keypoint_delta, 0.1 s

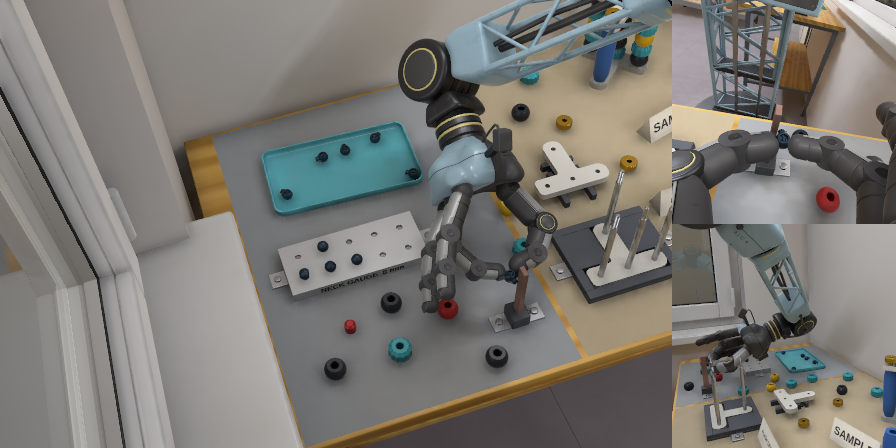R 143 854 587, 24 36 -90, -94 -15 -31, 7, tips 0 -17 158, 30 95 176, 0 14 160, -30 95 176. Base. Camera 1715, -6 78 62, 100 8 0

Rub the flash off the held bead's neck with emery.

R499485501492498498506500502t500509494i500500500m500484491r500500500 B500500500
